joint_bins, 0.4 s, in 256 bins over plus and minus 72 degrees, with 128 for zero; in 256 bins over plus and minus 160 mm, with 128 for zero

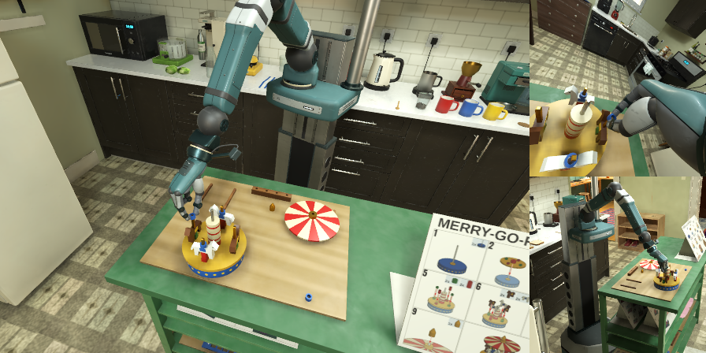R joints -5 48 96 -5 16, 704 85 1040, 8 18 -98, 99 -13 5, 2, tips 15 36 124, 16 60 126, 7 45 63. Torso joints 817. Base. Camera 1016 509 1543, -67 -44 -60, -58 81 5

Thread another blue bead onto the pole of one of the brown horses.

130 133 142 89 183 0 130 128 128 128 127 127 128 128 128 128 128 128 128
